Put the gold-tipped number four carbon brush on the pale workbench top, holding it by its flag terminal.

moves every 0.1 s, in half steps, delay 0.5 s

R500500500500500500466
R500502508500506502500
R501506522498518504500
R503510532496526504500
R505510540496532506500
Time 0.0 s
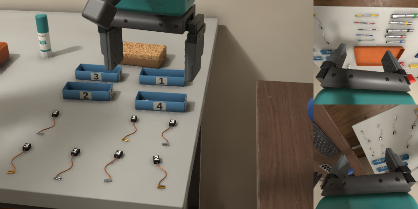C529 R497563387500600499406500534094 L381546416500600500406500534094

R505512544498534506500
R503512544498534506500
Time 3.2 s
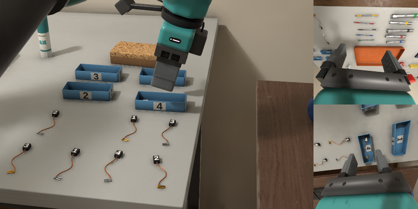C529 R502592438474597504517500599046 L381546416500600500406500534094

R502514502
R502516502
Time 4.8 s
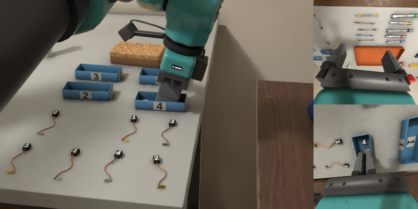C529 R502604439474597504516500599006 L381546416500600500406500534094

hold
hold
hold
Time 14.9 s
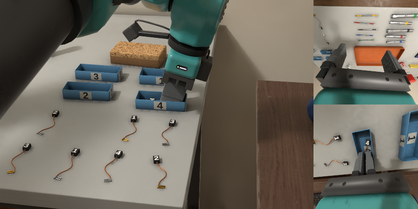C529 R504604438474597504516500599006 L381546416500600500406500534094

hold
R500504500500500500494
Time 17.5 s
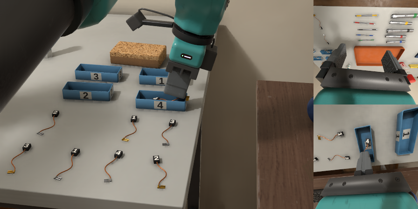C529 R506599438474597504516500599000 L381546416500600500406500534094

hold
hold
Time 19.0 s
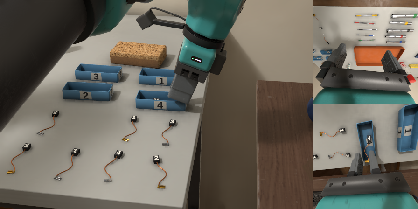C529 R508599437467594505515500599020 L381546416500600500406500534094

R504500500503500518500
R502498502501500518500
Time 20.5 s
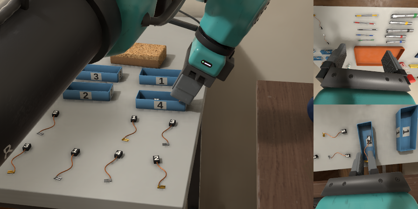C529 R509599437454588507515500599011 L381546416500600500406500534094

R500496500498500496500
R500490500498500490500
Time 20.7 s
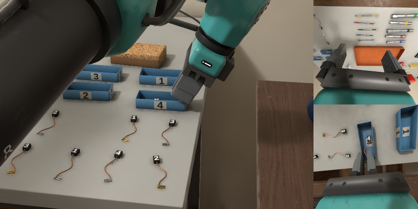C529 R509599437454588507515500599011 L381546416500600500406500534094

R496478500498500484500
R494468502497500478500
R488458504497500478500
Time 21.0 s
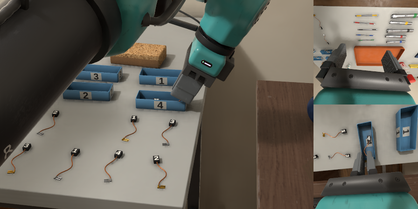C529 R509599437454588507515500599010 L381546416500600500406500534094

R484454504497500480500
R480456501498500486500
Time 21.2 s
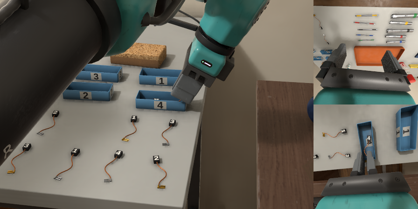C529 R509599437455589506515500599010 L381546416500600500406500534094

R478462503498500492500
R480468503
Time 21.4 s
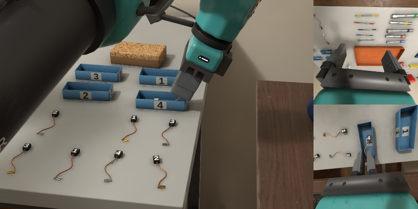C529 R508597437460591506515500599010 L381546416500600500406500534094

R482476503
R488484502
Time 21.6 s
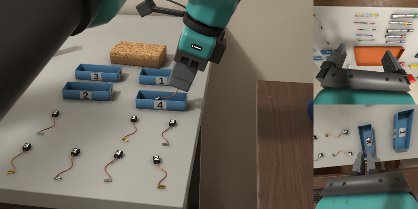C529 R507593437468595505515500599010 L381546416500600500406500534094

hold
R500498500
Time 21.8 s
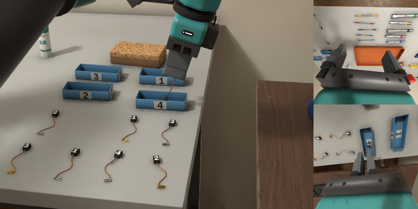C529 R505588437473596504515500599010 L381546416500600500406500534094

hold
hold
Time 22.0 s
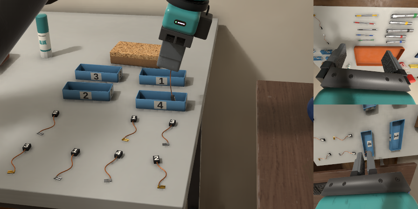C529 R503584438475597503515500599010 L381546416500600500406500534094

hold
hold
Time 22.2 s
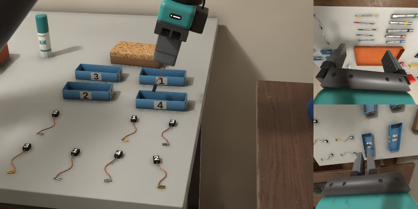C529 R501582438475597504515500599010 L381546416500600500406500534094

hold
hold
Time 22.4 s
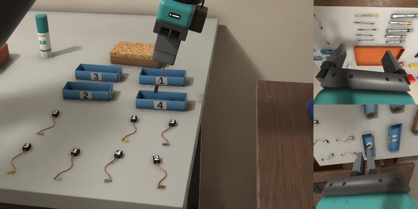C529 R501582438475597503515500599010 L381546416500600500406500534094

R486500494500488500500
R470500485500476500500
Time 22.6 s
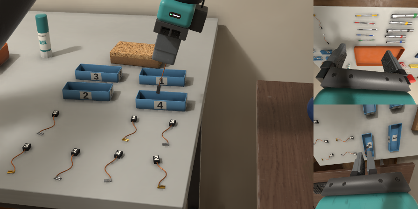C529 R501582438475597503515500599010 L381546416500600500406500534094

R461500481500470500500
R459500479500466500500
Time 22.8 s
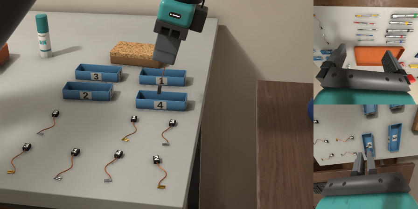C529 R501582438475597503515500599010 L381546416500600500406500534094

R455498479500462500500
R457500477500464500500
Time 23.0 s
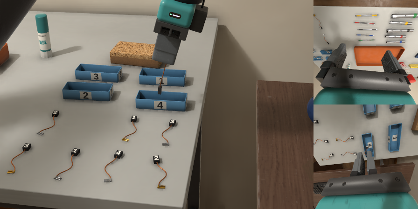C529 R501582438475597503515500599010 L381546416500600500406500534094

R457502477500464500500
R455500479500462500500
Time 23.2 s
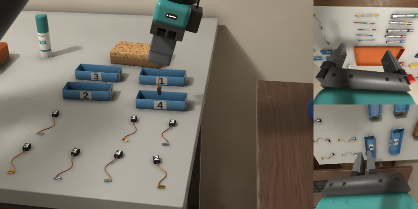C529 R498582437474597501506500600010 L381546416500600500406500534094

R455500479500462500500
R457502479500464500500
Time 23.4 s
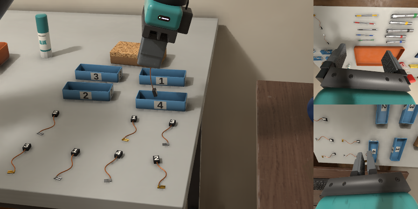C529 R494582434474597498493500600010 L381546416500600500406500534094

R457504479500464500500
R457506479500464500500
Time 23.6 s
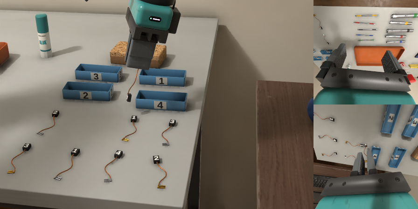C529 R489582432475597495480500598010 L381546416500600500406500534094

R457506479500464500500
R459512479498464500500
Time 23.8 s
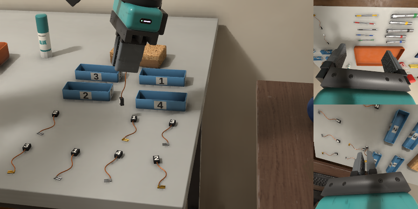C529 R484582429476597491465500594010 L381546416500600500406500534094

R464526485498468500500
R476540493500474500500
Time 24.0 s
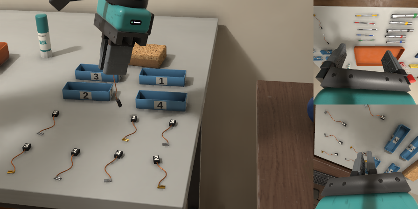C529 R479582427477597488453500588010 L381546416500600500406500534094

R496552508498486502500
R515556522496496504500
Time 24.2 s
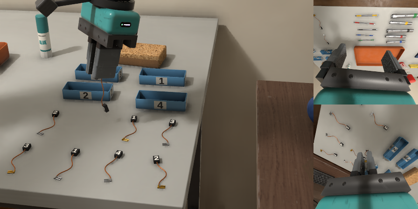C529 R474583425479597485441500581010 L381546416500600500406500534094

R525552529494500504500
R525544529494500504500
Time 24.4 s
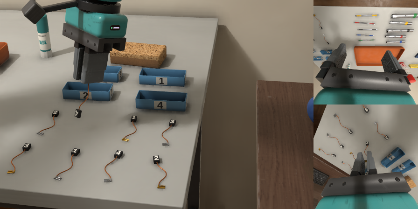C529 R470584422482597482430500572010 L381546416500600500406500534094

R519534527496500504500
R515528520496500504500
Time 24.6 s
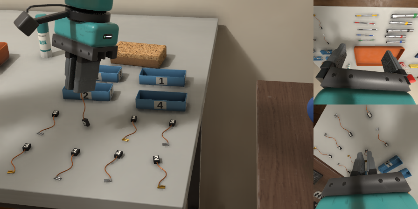C529 R467588421484597480423500564010 L381546416500600500406500534094

R512520514498500504500
R508514508498500502500
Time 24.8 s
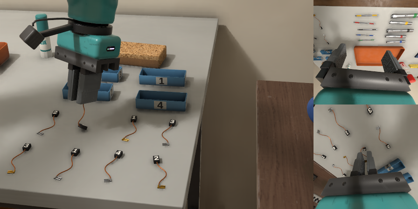C529 R468594424483596478422500563010 L381546416500600500406500534094

R504506504
hold
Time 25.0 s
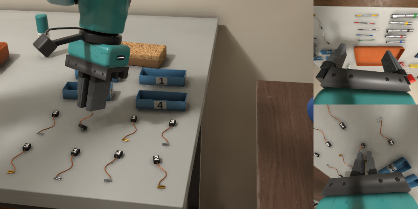C529 R471599427481595476422500563010 L381546416500600500406500534094

R500502500
hold
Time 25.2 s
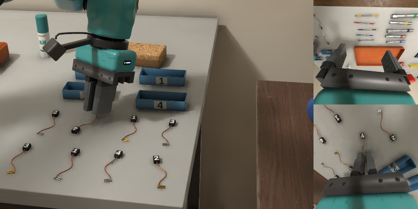C529 R473603429479594474422500563010 L381546416500600500406500534094

R500502500500500500516
hold
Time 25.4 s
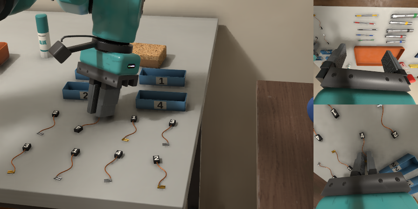C529 R474604430479594474422500563010 L381546416500600500406500534094

hold
hold
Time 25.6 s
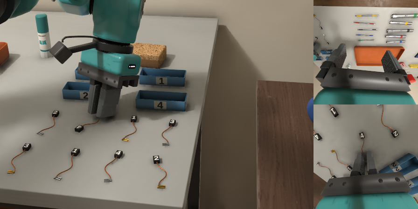C529 R474604430479594474422500563010 L381546416500600500406500534094

R500498498
R500482498
R498460496502500498500
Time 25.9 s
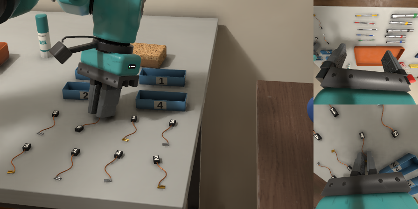C529 R474604430479594474422500563010 L381546416500600500406500534094

R492440492506500496500
R488430488506500496500
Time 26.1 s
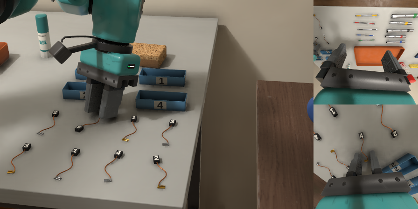C529 R473604430479594474422500562025 L381546416500600500406500534094

R486430484506500496500
R485436480504500496500
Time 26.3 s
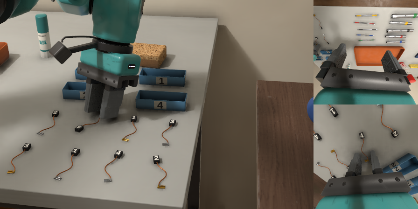C529 R474604430479594474422500563026 L381546416500600500406500534094

R485446482504500496500
R486460484
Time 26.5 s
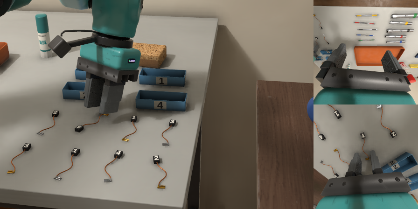C529 R474600430479594474422500563026 L381546416500600500406500534094

R492478490502500498500
hold
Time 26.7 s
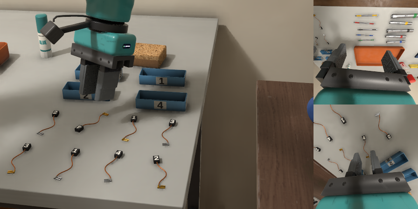C529 R472592429481595477422500563026 L381546416500600500406500534094

hold
hold
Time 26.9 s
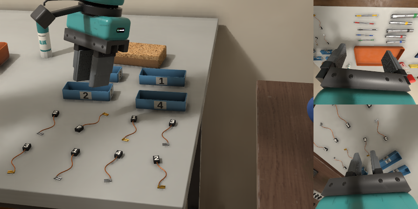C529 R471585426482596479422500563026 L381546416500600500406500534094

hold
hold
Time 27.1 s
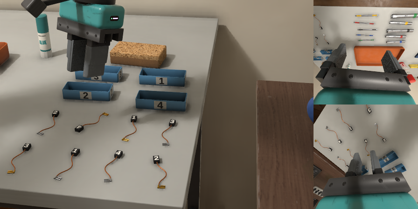C529 R469581425483597480422500563026 L381546416500600500406500534094

hold
hold
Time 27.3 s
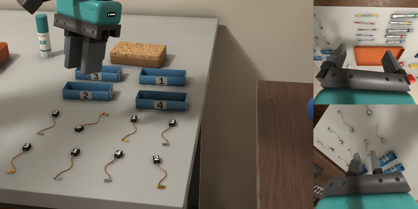C529 R469580424484597481422500563026 L381546416500600500406500534094

hold
hold
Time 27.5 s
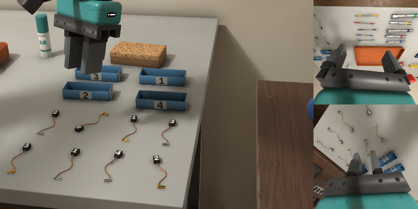C529 R469580424484597480422500563026 L381546416500600500406500534094

hold
hold
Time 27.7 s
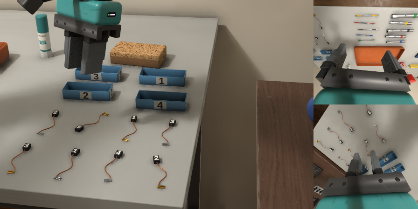C529 R469580424484597480422500563026 L381546416500600500406500534094

hold
hold
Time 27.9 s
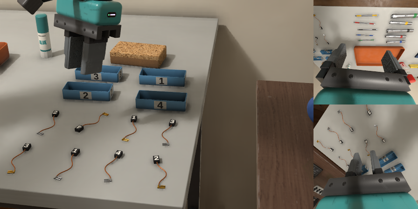C529 R469580424484597480422500563026 L381546416500600500406500534094

done
